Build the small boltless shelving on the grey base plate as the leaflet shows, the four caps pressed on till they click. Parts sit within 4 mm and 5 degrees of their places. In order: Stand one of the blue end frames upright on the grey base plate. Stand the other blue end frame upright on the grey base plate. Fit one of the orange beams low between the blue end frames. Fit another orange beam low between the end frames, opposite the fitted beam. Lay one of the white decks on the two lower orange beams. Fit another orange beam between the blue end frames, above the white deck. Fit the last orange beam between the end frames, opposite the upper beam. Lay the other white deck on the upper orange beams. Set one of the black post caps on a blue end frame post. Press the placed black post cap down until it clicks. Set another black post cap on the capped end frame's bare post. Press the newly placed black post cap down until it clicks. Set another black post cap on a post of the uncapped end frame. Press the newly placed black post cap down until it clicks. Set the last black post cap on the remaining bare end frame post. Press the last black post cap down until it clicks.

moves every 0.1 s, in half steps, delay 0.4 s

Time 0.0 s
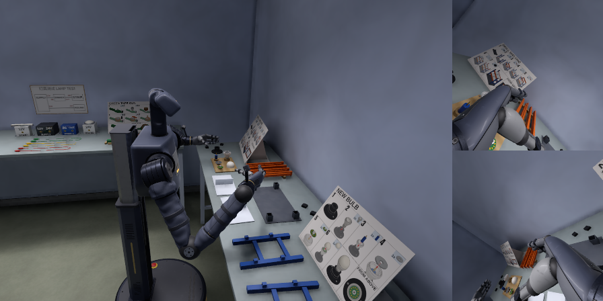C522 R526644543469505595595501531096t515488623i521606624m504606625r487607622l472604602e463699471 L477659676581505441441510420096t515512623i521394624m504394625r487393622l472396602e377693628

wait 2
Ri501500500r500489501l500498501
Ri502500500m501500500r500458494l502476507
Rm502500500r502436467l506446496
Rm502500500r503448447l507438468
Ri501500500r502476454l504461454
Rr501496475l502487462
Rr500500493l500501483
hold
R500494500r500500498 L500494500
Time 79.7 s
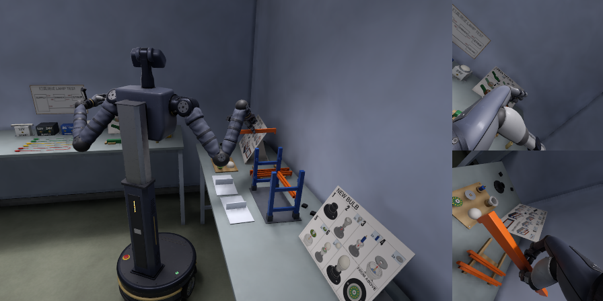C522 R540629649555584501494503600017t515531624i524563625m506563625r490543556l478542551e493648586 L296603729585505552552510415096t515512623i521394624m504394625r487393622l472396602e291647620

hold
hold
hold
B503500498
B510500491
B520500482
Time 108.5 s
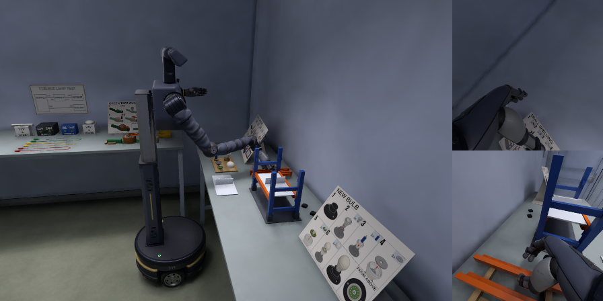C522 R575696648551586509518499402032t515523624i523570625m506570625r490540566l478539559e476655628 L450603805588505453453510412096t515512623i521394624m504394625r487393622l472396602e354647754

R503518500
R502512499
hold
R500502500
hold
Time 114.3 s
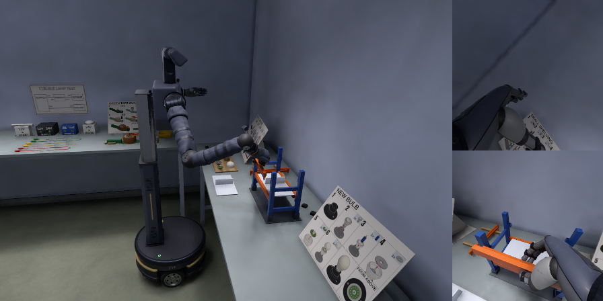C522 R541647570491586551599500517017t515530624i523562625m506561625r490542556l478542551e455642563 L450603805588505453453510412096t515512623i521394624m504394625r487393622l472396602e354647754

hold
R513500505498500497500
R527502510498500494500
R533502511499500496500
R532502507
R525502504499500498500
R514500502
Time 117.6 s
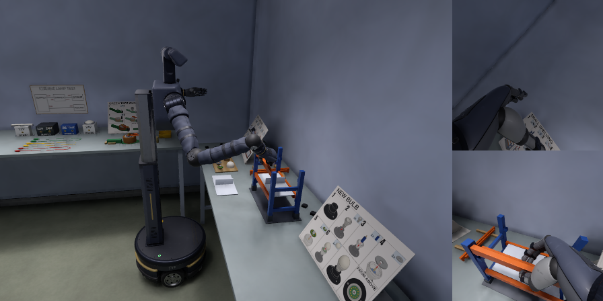C522 R550648573493587549599499517017t515530624i523562625m507561625r490543556l478542551e461640564 L450603805588505453453510412096t515512623i521394624m504394625r487393622l472396602e354647754

hold
R499502498497502500500
R500506497494502499500
R499510498
R500508500
R500504500
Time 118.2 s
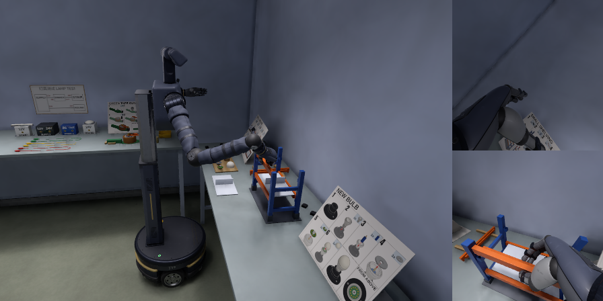C522 R550648572493587548599499516017t515530624i523562625m506561625r490543556l478542551e461640564 L450603805588505453453510412096t515512623i521394624m504394625r487393622l472396602e354647754

hold
hold
hold
hold
R500508500
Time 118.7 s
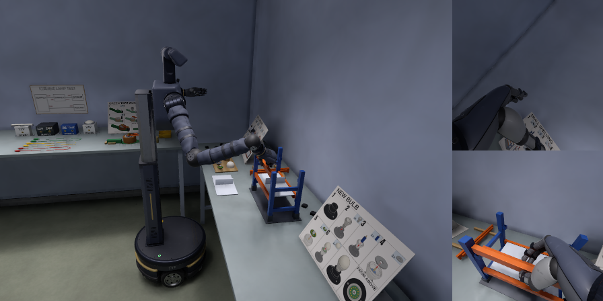C522 R550650572493588547599499516017t515530624i523562625m506561625r490543556l478542551e460641564 L450603805588505453453510412096t515512623i521394624m504394625r487393622l472396602e354647754

R500514500500498500500
R500516500501496502500
R502512499
hold
R500510500
hold
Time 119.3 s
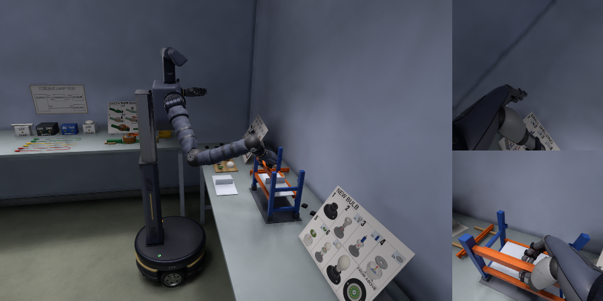C522 R550652572493588547598499517016t516530624i523562625m506560625r490543556l478542551e460641565 L450603806588505453453510412096t515512623i521394624m504394625r487393622l472396602e354647754

hold
hold
R499510498503500500500
R500512497504498499500
hold
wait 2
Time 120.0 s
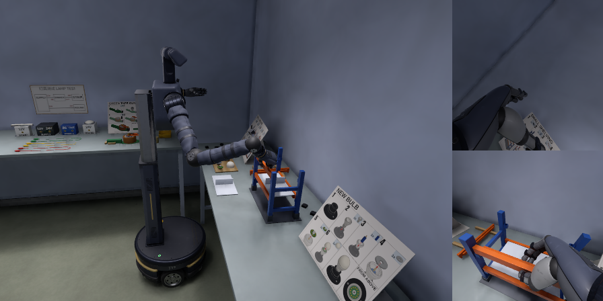C522 R550652572493587549598498518016t516530624i523562625m506560624r490543556l478542551e461641565 L450603806588505453453510412096t515512623i521394624m504394625r487393622l472396602e354647754

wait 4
R499500498500500497500
R499492498501498494500t498512497m500494498
R502492499502496496500
R503492498
R502496499500498500500
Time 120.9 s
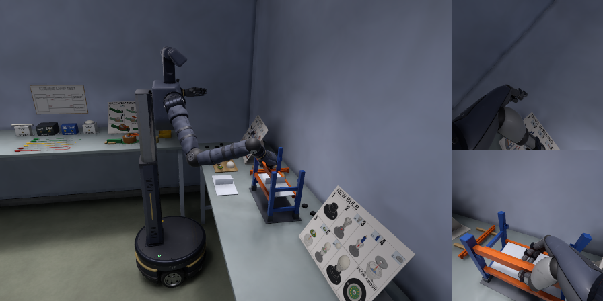C522 R550652572494587549598496519017t516530624i523562625m506560624r490543556l478542551e461641565 L450603806588505453453510412096t515512623i521394624m504394625r487393622l472396602e354647754

hold
hold
hold
hold
R500502500501500502500
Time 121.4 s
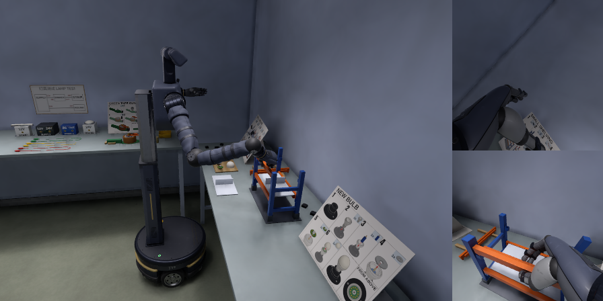C522 R551651572494587550598495521017t515530624i523562625m506561625r490543556l478542551e461641565 L450603805588505453453510412096t515512623i521394624m504394625r487393622l472396602e354647754

R500506500504500502500
R500506497505500504500
R500506497
R502502499501500502500
R500500500
hold
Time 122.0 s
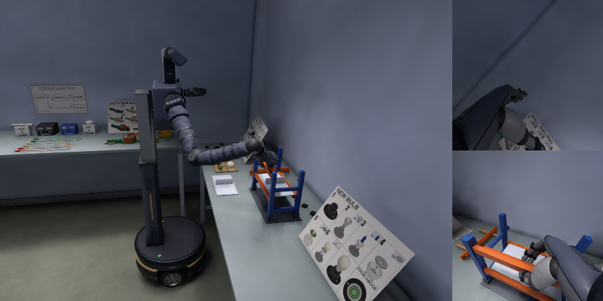C522 R551652572492585552598496520017t515530624i523562625m506561625r490543556l478542551e462641565 L450603806588505453453510412096t515512623i521394624m504394625r487393622l472396602e354647754

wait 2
R499504498503500500500
R499508498504500502500
R500508497504500502500
R500504497
hold
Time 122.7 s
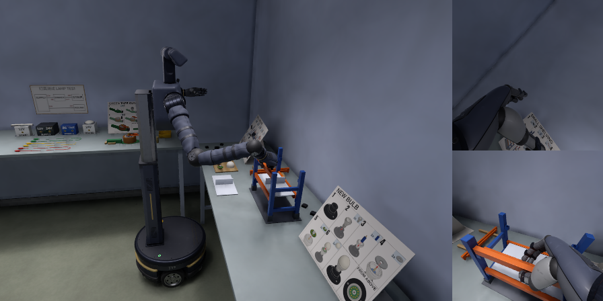C522 R551653572492584553598497520017t515530624i523562625m506561625r490543556l478542551e462641565 L450603805588505453453510412096t515512623i521394624m504394625r487393622l472396602e354647754

R499502498501500502500
hold
hold
hold
Rt500507499i500498500m500497499
Rt500499500i500499500m500499500
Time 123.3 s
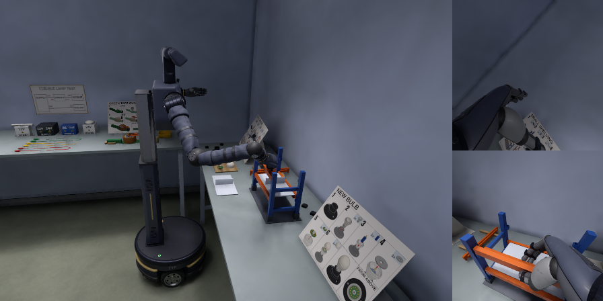C522 R551654571491583555598498520017t515529625i524562625m506561625r490543556l478542551e462640565 L450603806588505453453510412096t515512623i521394624m504394625r487393622l472396602e354647754

Rt500498500i500501500m500501500
Rt499497500i500503500m500503500
Rt500497500i500504500m500504500
Rt500495500i500506500m500507500r500499502l500499501
Rt500496500i500505500m500506500r500500504l500500503
Rt500498500r500499503l500499503
Ri500502500m500502500r500498506l501498506
Rr500498505
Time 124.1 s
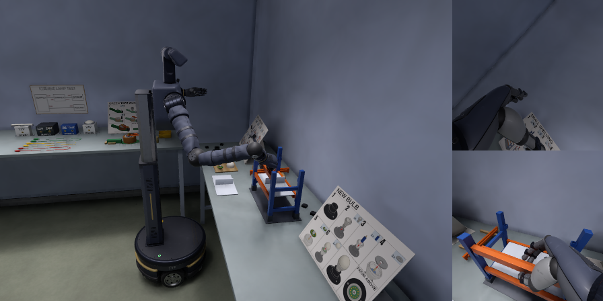C522 R551654571491583555598498520026t515525625i524566625m506566625r490543556l478542551e462640565 L450603805588505453453510412096t515512623i521394624m504394625r487393622l472396602e354647754

Rr500500504l500500503
Rr500500502l500500502
R500490500r500500503
R500472497
R502460499499498498500l501500501
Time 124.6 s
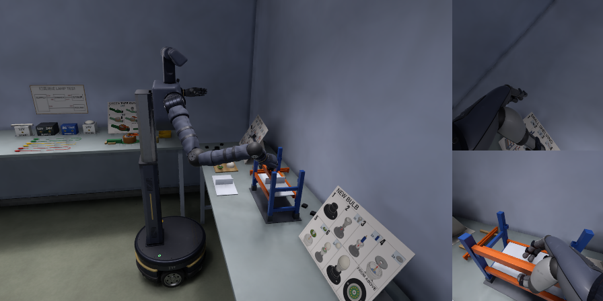C522 R551654571491583555598498520032t515523625i524570625m506570625r490541564l478539558e462640565 L450603805588505453453510412096t515512623i521394624m504394625r487393622l472396602e354647754

R502460506498494497500
R505464521497490492500
R509472537495484489500
R512480555491478487500
R513482567490474483500
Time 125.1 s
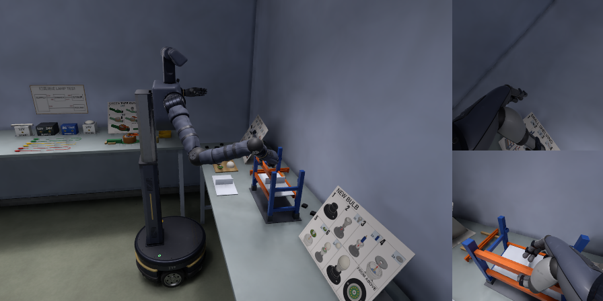C522 R551646572491584553597496523032t515523625i524570625m506570625r490541566l479539560e464638564 L450603805588505453453510412096t515512623i521394624m504394625r487393622l472396602e354647754

R514484571490472483500
R513486574489472481500
R513486574489472481500
R512488575490472483500
R514488578490472483500
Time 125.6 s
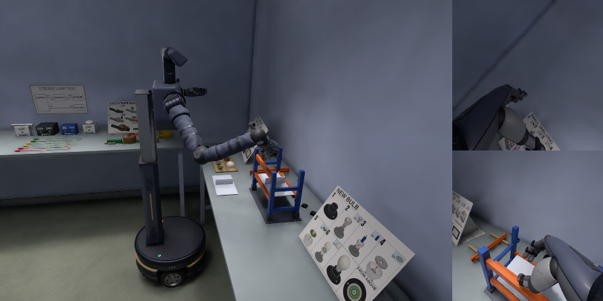C522 R554641586492589545589487543032t515523625i524570625m506570625r490541567l479539560e469638567 L450603805588505453453510412096t515512623i521394624m504394625r487393622l472396602e354647754

R514486581489472481500
R513488584489472481500
R512492585487472482500e531502540
R509500589487472482500
R508508595489472481500
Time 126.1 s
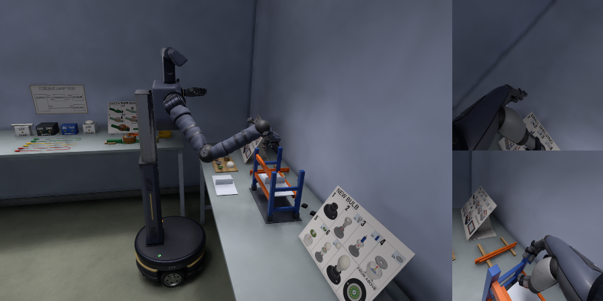C522 R558637610499595532569478569032t515523625i524570625m506570625r490541567l479539560e476638574 L450603805588505453453510412096t515512623i521394624m504394625r487393622l472396602e354647754

R506516599490474480500
R504526598490476480500
R502534596488476479500
R503542594488476479500
R503550584490476480500
